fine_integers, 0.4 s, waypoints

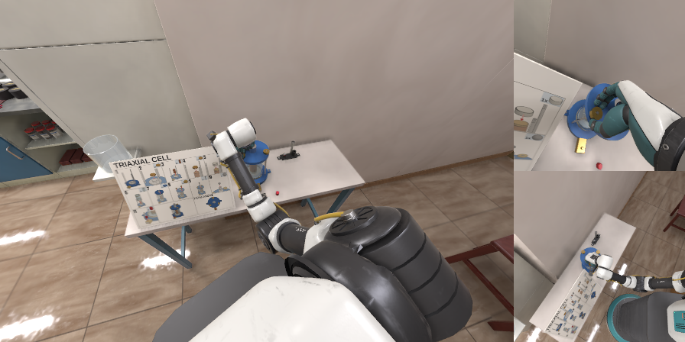R 522 -304 192, 0 1 -100, 82 -57 0, 30, tips 16 25 124, 23 70 126, 6 69 125, -10 40 66, -22 39 60. Base. Head -35 50. Camera 57 -49 714, 52 -37 -77, -58 -81 0
52211,-30365,19172,-27706,-14592,-154,2952,1610,2480,12434,2349,6961,12567,637,6905,12546,-961,4020,6617,-2162,3928,5976,0,0,0,-6183,8687

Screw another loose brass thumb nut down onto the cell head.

52211,-30365,19172,-22921,-21464,-49,3194,1560,2333,12410,2339,7064,12580,632,6984,12548,-1012,4007,6604,-2147,3939,5976,13,18,-1,-6186,8687
